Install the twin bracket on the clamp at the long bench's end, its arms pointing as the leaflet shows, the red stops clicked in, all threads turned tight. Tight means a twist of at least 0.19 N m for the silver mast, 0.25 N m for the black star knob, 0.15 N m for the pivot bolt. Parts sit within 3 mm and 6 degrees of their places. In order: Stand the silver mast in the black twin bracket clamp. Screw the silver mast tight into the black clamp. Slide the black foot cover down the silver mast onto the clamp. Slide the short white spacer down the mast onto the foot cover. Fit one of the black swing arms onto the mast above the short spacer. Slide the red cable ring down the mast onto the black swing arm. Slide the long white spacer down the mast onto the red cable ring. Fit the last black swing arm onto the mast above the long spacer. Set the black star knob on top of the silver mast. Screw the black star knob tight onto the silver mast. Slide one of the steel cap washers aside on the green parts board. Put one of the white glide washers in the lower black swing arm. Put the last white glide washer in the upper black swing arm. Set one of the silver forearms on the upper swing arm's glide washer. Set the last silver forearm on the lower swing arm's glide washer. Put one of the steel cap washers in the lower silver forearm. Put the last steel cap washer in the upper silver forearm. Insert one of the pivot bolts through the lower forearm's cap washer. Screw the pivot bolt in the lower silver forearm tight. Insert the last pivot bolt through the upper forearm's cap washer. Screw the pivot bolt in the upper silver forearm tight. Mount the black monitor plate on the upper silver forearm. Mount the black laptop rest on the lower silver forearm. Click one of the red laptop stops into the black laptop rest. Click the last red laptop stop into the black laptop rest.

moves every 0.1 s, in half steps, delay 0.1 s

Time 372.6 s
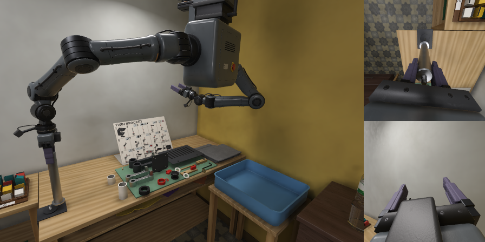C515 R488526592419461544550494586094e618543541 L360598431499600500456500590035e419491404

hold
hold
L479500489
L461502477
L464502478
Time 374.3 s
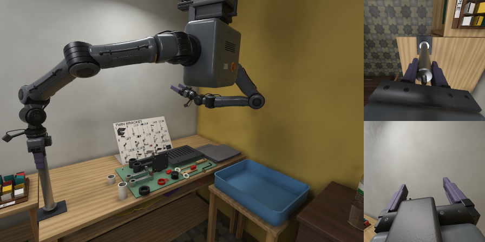C515 R488526592419461544550494586094e618543541 L353602426499600500456499590035e416494411

hold
hold
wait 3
L498496499
hold
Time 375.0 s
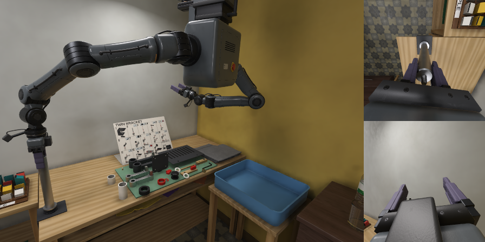C515 R488526592419461544550494586094e618543541 L353601426499600500456499590035e416494411

hold
hold
L498504500e497496505
L498508500
L500508500
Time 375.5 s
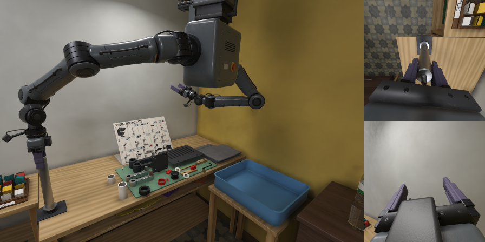C515 R488527592419461544550494586094e618543541 L353602426499600500456499590035e416494412

L500504500500506500500
L500502500500542500500
L501498498500582500500
L501498498500598500500
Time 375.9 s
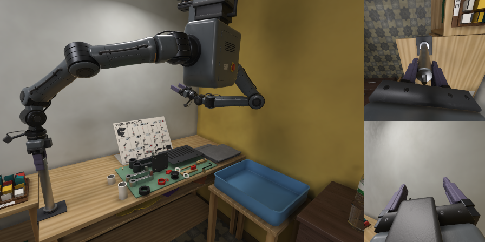C515 R488526592419461544550494586094e618543541 L353603427499600500476500597034e415493413

L501498498498600499500
L503498497498602499500
L503498495498602499500
L503498495496600499500e497498503
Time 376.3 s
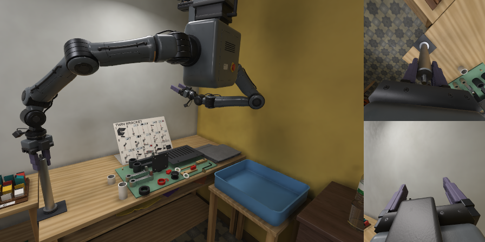C515 R488526592419461544550494586094e618543541 L353603427499600501550500586034e414491414

L501498494496600501500
L501498494496602501500e500502498
L501502494496602501514
L501502494496600501500
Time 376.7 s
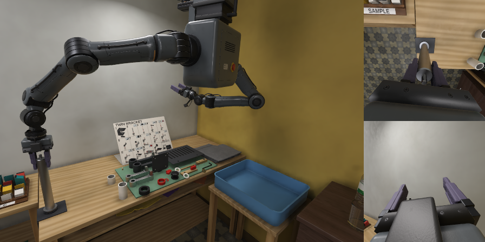C515 R488526592419461544550494586094e618543541 L353603427500600501596500527034e414491414

L500502492497594503500
L498502492497558503500
L500500498498520500500
hold
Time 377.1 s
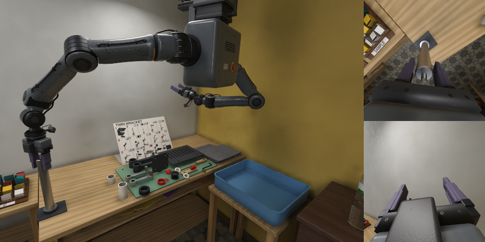C515 R488527592419461544550494586094e618543541 L353604426499600500596501473048e414489415

L500500500
hold
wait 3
L502500500
hold
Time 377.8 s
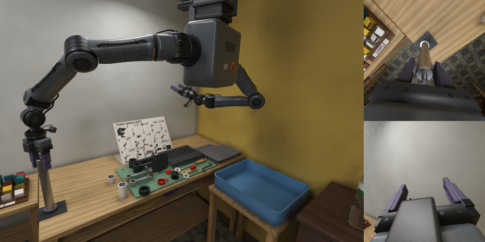C515 R488526592419461544550494586094e618543541 L353604426499600500596501473048e414489415

L500500500
hold
hold
L500500500500456500500
L500500500500412500500
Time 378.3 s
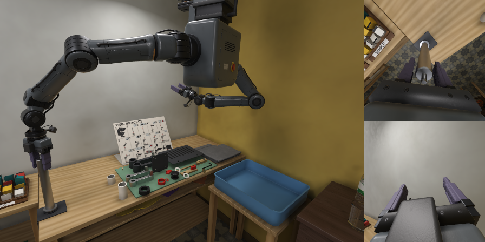C515 R488526592419461544550494586094e618543541 L353604426499600500597501477048e414489415

L500500500500396502500
L500500500502396501500
L500500500502396500500
L500500500502396500500
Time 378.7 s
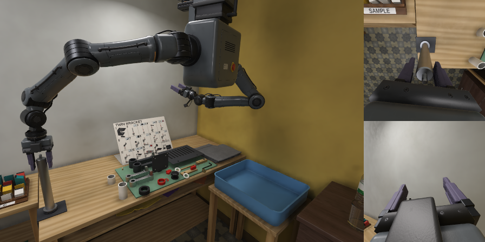C515 R488526592419461544550494586094e618543541 L353604426499600500579501561048e415493413

L500500502500396500500
L502500500500396500500
L500500500502396500500
L500500498502396500500
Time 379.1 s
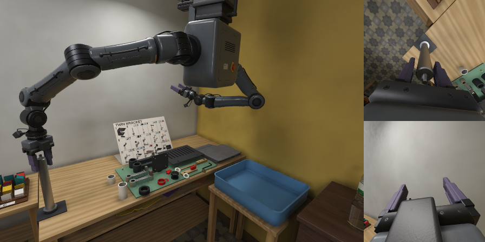C515 R488526592419461544550494586094e618543541 L353604427499600500522500598048e416496412

L500500500500396500500
L499500502500396500500
L500500502502396501500
L500500500502396501500
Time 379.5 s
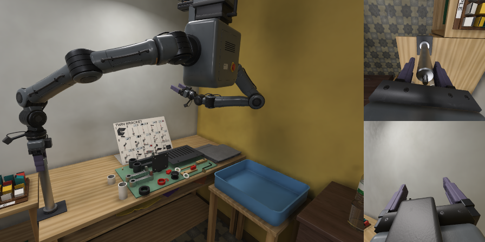C515 R488526592419461544550494586094e618543541 L353604427499600500438499578048e417500411

L501500498500396500500
R500500500 L499500502502396500500
L500500502502396500500
L500500500502396500500
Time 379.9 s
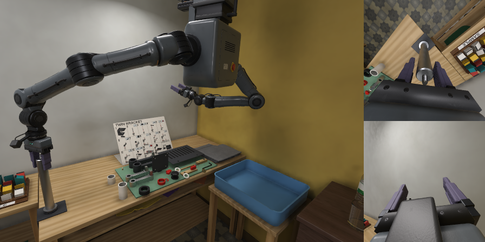C515 R488526592419461544550494586094e618543541 L353604426498600500401498510048e418503410

L500500500502396500500
L500502500500396500500
L500500500500396500500e500506502
L500500500502396500500
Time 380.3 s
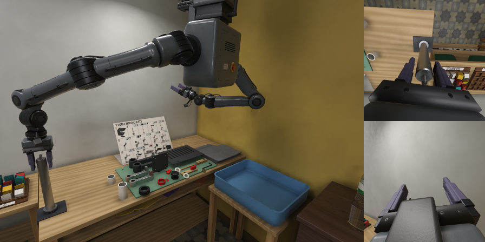C515 R488526592419461544550494586094e618543541 L353604427499600500423499436048e419505411

L500500498502396500500
L500500500502394500500
L500500500500396500500
L500500500500396500500
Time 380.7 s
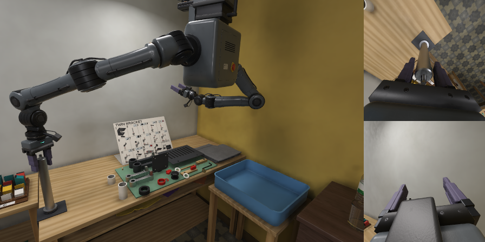C515 R488526592419461544550494586094e618543541 L353604426499600500482500402048e420507411

L500500500502396501500
L500500500502396501460
L500500500502396500460
L500500502502402500460
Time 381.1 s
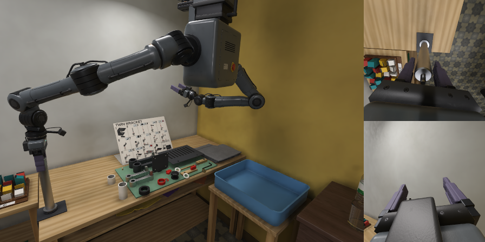C515 R488526592419461544550494586094e618543541 L353604426499600500565501424043e421510411

L502500500500440500460
L501500498500480500490
L501500498500498500490
L501500498500500500490
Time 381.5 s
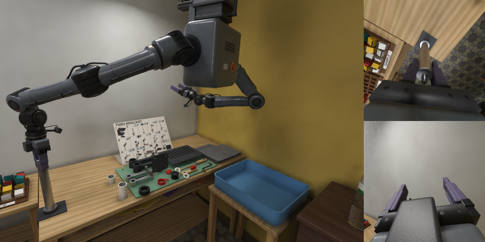C515 R488526592419461544550494586094e618543541 L353604427499600500584501445034e421511412

hold
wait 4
L501500498500546500500e497488495
L501500498500590500500
L501500498498606500500
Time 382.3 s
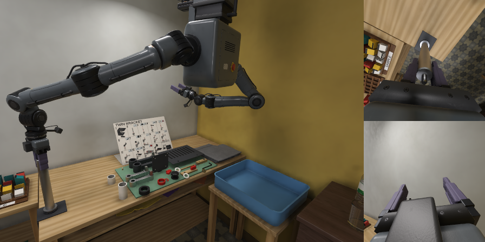C515 R488526592419461544550494586094e618543541 L353604427499600500569501428034e420509412

L501500498498608500500
L501500498498608500500
L501500498498606500500
L501500498498606500500
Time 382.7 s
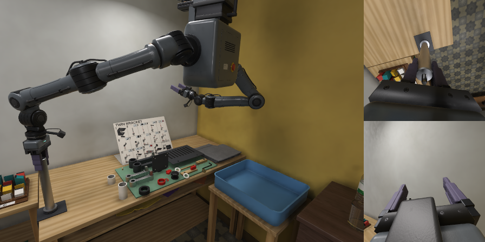C515 R488526592419461544550494586094e618543541 L353604427499600500497500400034e420507411

L501500498498608500500
L501500496496608501500
L501500496496608501500
L501500496497608503500
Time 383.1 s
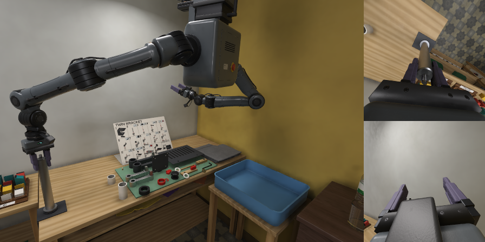C515 R488526592419461544550494586094e618543541 L353604427499600501427500432034e419505412

L501500496497608503500
L501500496497608503500e496480493
L501500496497608503500
L499500496497608503500
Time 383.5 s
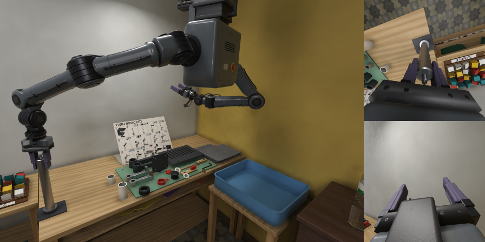C515 R488526592419461544550494586094e618543541 L353604427500600501400500505034e418502412

L499500496497608503500
L499500496497606505500
L499500496497606505500
L499502496499606504500
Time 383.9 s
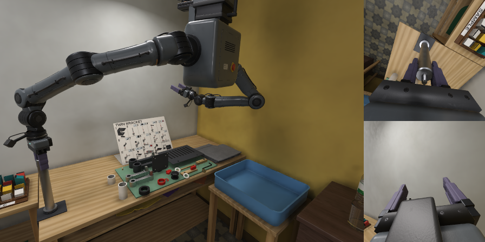C515 R488526592419461544550494586094e618543541 L353604427500600501427500568034e417501412

L499502496499606502500
L499500496499606502500
L499502496499604502500
L499502496499604502500
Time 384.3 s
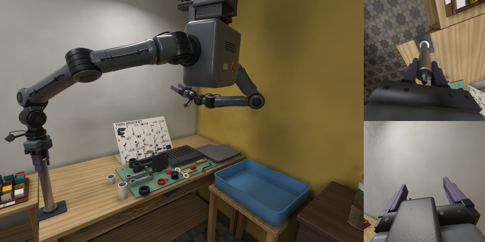C515 R488526592419461544550494586094e618543541 L353604427500600500498500600034e416498413

L500502498499604502500e496478499
L500502498499606502500
L500502498499606502500
L500502498499604502500
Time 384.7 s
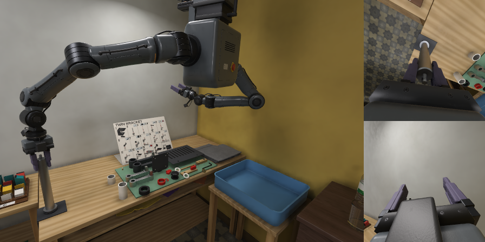C515 R488526592419461544550494586094e618543541 L353604427500600500570500571034e415494413

L500502498499604502514
L500502498499604502500
L500500498499598502500
L500500498499560502500
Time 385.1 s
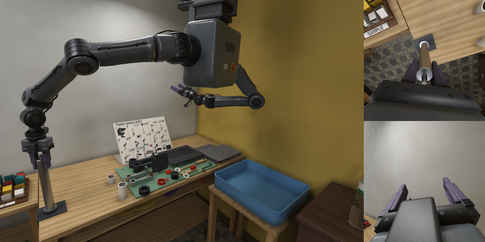C515 R488526592419461544550494586094e618543541 L353604426500600500600500491044e414491414

L499500502500520502500
hold
L500500500500500500500
hold
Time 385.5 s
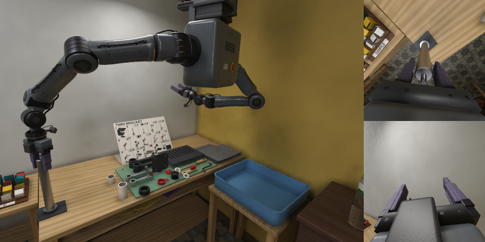C515 R488526592419461544550494586094e618543541 L353604426499600500596501473048e414490414

hold
L500500500500456500500
L500500500500410500500
L500500500500396500500
L500500500502396500500
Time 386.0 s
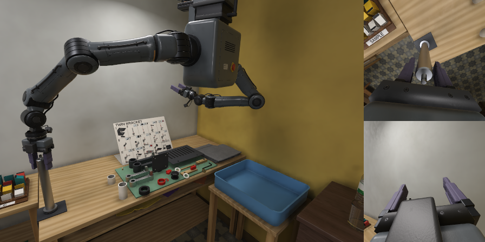C515 R488526592419461544550494586094e618543541 L353604426499600500600501506048e415492414

L500500500502396501500
L500500500500396500500
L500500500500396500500
L500500500502396500500
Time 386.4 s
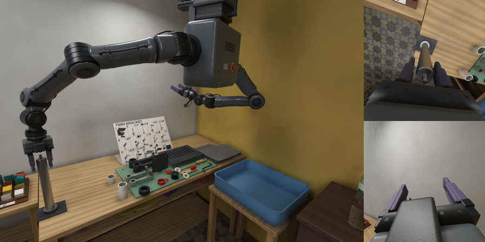C515 R488526592419461544550494586094e618543541 L353604427499600500558501581048e416496413

L501500498502396500500
L500500500500396500500
L498500500500396500500
L500500500502396501500
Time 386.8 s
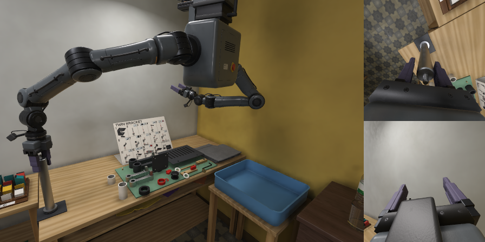C515 R488526592419461544550494586094e618543541 L353604426499600500493500600048e417498412

L500500500502396501500e502506493
L500500500500396500500
L499500504500396500500
L502502500502394500500
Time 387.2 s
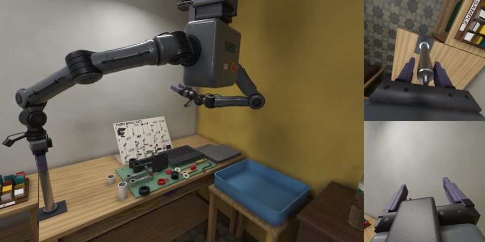C515 R488526592419461544550494586094e618543541 L353604426498600500424499565048e418500411

L500500498502394500500
L500500500502396500500
L500500502502396500500
L501500498500396500500
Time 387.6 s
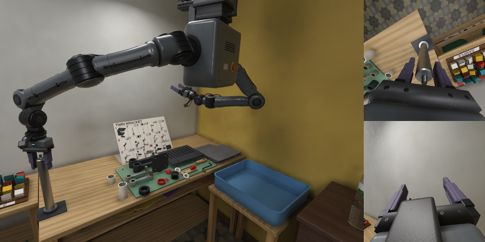C515 R488526592419461544550494586094e618543541 L353604427499600500400499490048e419503411

L498500500500396500500
L500500502502396500500
L500500500502396500500
L500500498500396500500
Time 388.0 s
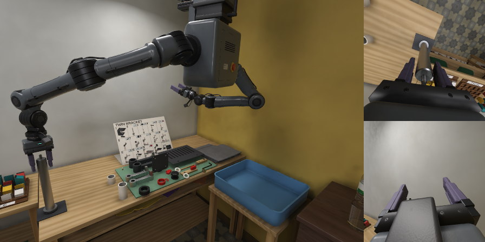C515 R488526592419461544550494586094e618543541 L353604427499600500437499422048e419506411

L500500502500396500500e502506501
L500500502502396501500
L500500498502396501500
L501500498502396500460
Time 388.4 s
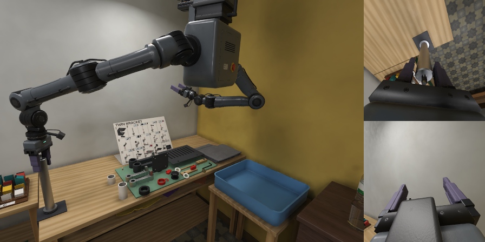C515 R488526592419461544550494586094e618543541 L353604427498600500512500401048e420508411

L500500502502396500460
L498500500500402500460
L500500500500440500500
L500500500500480500463
